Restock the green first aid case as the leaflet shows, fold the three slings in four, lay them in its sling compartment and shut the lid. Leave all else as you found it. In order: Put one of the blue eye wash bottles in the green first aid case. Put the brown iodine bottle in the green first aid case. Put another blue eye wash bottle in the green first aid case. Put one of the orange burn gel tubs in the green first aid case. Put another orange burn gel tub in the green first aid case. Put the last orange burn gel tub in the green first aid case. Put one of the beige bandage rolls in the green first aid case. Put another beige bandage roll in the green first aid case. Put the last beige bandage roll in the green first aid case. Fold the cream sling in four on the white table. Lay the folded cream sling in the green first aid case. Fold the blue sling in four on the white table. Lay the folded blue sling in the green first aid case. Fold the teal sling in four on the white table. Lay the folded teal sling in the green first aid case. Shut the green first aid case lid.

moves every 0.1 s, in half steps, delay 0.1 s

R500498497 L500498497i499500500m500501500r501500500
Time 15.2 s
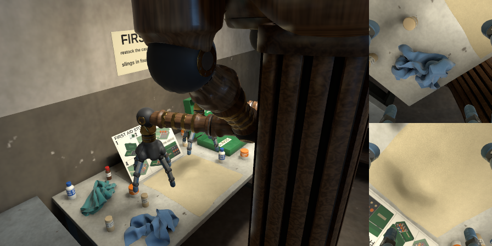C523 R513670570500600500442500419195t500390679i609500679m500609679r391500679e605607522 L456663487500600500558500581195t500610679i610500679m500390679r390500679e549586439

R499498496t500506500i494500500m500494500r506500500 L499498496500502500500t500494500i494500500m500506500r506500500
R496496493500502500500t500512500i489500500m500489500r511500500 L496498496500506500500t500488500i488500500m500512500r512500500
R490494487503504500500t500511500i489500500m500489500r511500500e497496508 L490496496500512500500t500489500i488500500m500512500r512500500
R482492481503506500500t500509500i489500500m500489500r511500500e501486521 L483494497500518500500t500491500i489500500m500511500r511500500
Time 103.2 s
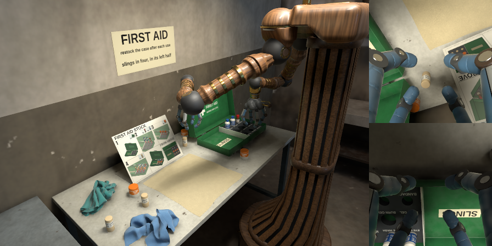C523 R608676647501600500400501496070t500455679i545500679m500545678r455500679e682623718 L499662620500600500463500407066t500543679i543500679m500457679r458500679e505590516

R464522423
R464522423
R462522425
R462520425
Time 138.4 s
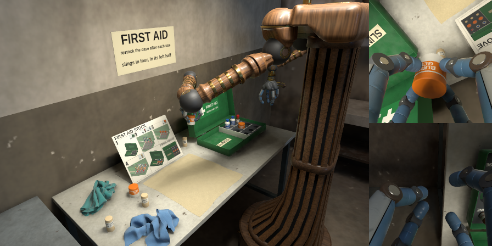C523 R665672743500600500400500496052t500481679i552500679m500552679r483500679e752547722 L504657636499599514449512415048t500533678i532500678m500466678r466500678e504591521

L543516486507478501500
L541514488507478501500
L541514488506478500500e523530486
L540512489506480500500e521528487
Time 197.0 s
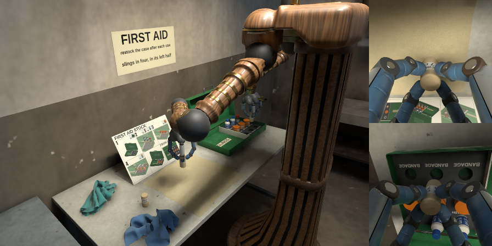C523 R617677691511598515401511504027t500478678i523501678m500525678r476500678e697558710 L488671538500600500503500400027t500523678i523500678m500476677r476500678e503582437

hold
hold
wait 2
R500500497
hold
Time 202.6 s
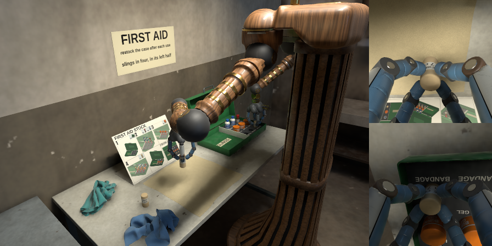C523 R631702708510599509401510503034t500475678i526501678m500528678r473500678e704565704 L488671539500600500503500400028t500523678i524500678m500476678r476500678e503582437

Ri505499501m500503501
hold
hold
R501490499
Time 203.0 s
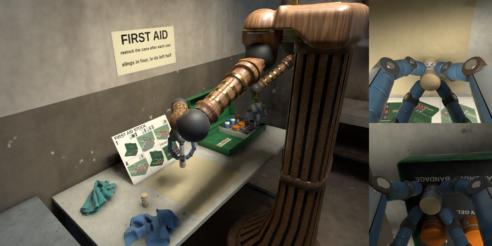C523 R631702708510599509401510503046t500468679i533500679m500533679r468500679e704565704 L488671539500600500503500400028t500523678i524500678m500476678r476500678e503582437

R501478499 Lm499515492
R503458500499500501500
R507440504t500499500
R523432514494496506500
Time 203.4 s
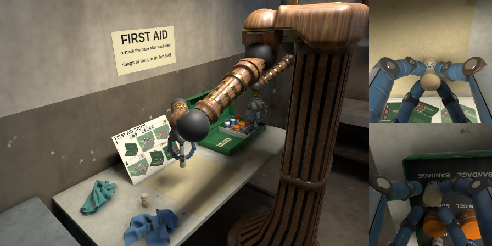C523 R631695709509599509400509503046t500468679i533500679m500533679r468500679e705561704 L488671539500600500503500400027t500523678i524500678m500476678r476500678e503582437

R539434526490494510500
R555442539489494511500
R562454546490494510500
R560466556493496507500
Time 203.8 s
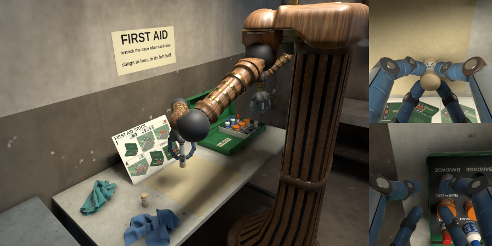C523 R639683714504600504400504499046t500467679i533500679m500533679r468500679e714544700 L488671538500600500503500400027t500523678i524500678m500476678r476500678e503582437

R559474560496498504500e517456483
R559480563e514464486
R558484561e514478486
R553486554e513488487
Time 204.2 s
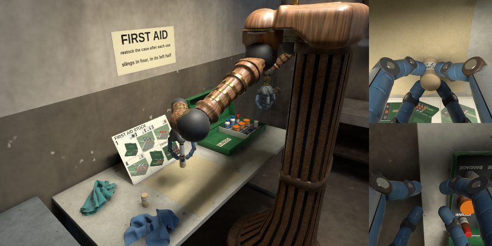C523 R653676729500600500400500497046t500467679i533500679m500533679r468500679e719534695 L488671539500600500503500400027t500523678i524500678m500476678r476500678e503582437

R548488546500500500500e510492490
R534490531e506494494
R518494519e501498499
R507496507e499500501
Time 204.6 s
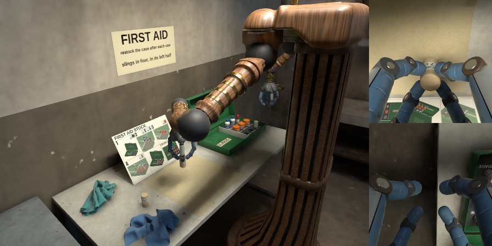C523 R662674739500600499400500497046t500467679i533500679m500533679r468500679e722532693 L488671539500600500503500400027t500523678i524500678m500476678r476500678e503582437

Re499500501
hold
hold
L508498506
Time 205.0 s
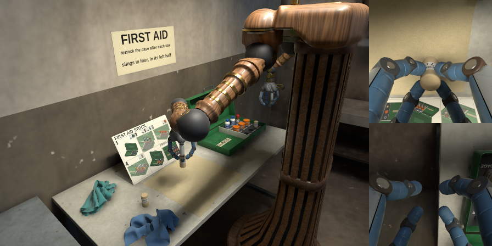C523 R662674739500600500400500497046t500467679i533500679m500533679r468500679e722532693 L488671539500600500503500400027t500523678i524500678m500476678r476500678e503582437

L517500514
L529500533
L542500548
L553502560
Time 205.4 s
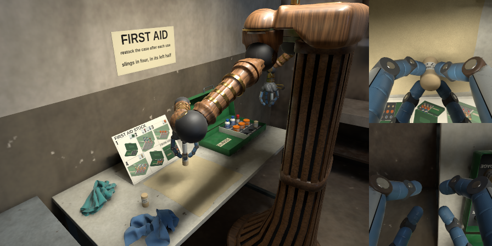C523 R662674739500600500400500497046t500467679i533500679m500533679r468500679e722532693 L492671543500600500503500400027t500523678i524500678m500476678r476500678e501584440

L560502567
L565502571
L563502570t499490495i487500494m500516491r514499493
L562502568t499492496i489500495m500514493r512499495
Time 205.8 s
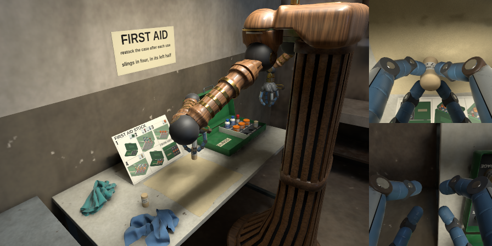C523 R662674739500600500400500497046t500467679i533500679m500533679r468500679e722532693 L504672558500600500503500400027t500523678i524500678m500476678r476500678e495594454

L563500570t499490495i487500494m499516492r514499494
L563500570t499492496i489499495m499514493r512499495
L565502568t499490495i487499494m499516492r514499493
L562502568t499492496i489499495m499514493r512499494
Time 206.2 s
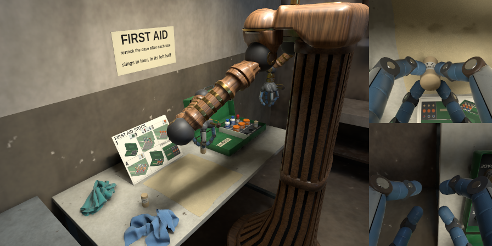C523 R662674739500600500400500497046t500467679i533500679m500533679r468500679e722532693 L520672577500600500503500400027t500523678i524500678m500476678r476500678e491605474

L562502568
L565502568
L563500570
L563500570
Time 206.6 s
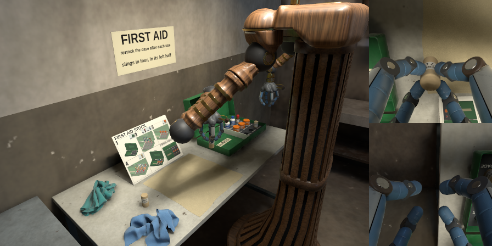C523 R662674739500600500400500497046t500467679i533500679m500533679r468500679e722532693 L533673593500600499503499400027t500523678i524500678m500476678r476500678e491614496

L562502568
L562502568t500490495i487500494m499516492r514499493
L562502568t500489494i485500492m499518490r516499491e526518595
L563502570t500487493i483500491m499520489r518499490e522508596
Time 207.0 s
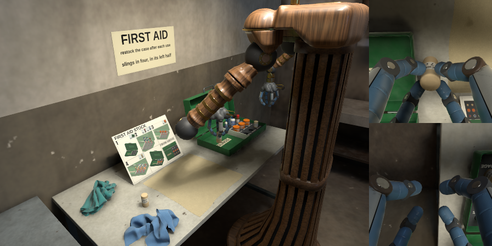C523 R662674739500600500400500497046t500467679i533500679m500533679r468500679e722532693 L547673609500600499503499400027t500523678i524500678m500476678r476500678e496621518

L562500568i483499491e502478605
L562500568e487452614
L560500570e504462606
L562500571e529486592
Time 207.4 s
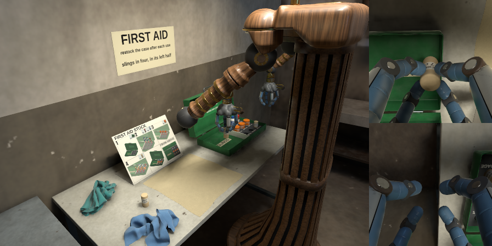C523 R662674739500600500400500497046t500467679i533500679m500533679r468500679e722532693 L561674626499600499503499400027t500523678i523500678m500476678r476500678e497617542

L562498568e543494584
L562500568e546494581
L562500568e548492580
L560500570e550488577
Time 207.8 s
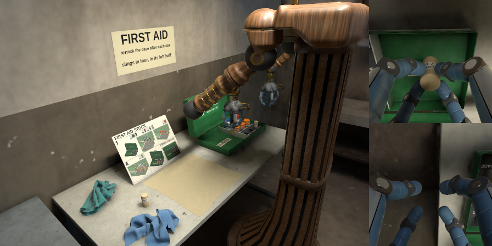C523 R662674739500600500400500497046t500467679i533500679m500533679r468500679e722531693 L575674642500600499503499400027t500523678i523500678m500476678r476500678e506615562

L559500571e552482575
L560500570e555480572
L562498571e559478571
L562498571e560476570
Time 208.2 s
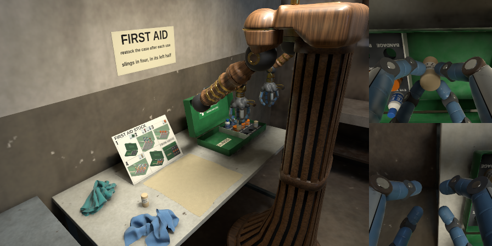C523 R662674739500600500400500497046t500467679i533500679m500533679r468500679e722531693 L588675658500600499503499400027t500523678i523500678m500476678r476500678e518612579

L560498570e563472567
L560500570e567472563
L559504571e573470560
L559512571e580474553
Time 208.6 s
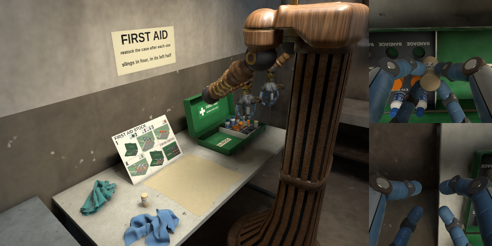C523 R662674739500600500400500497046t500467679i533500679m500533679r468500679e722531693 L600675673500600499503499400027t500523678i523500678m500476678r476500678e532606595

L558516570e589480547
L556526565
L551536560
L532548541
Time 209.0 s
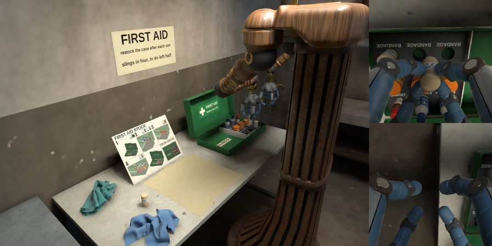C523 R662674739500600500400500497046t500467679i533500679m500533679r468500679e722531693 L615682690500600498503498400027t500523678i523500678m500476678r476500678e551601606

L513556518
L500546503
L494526500
L494510500
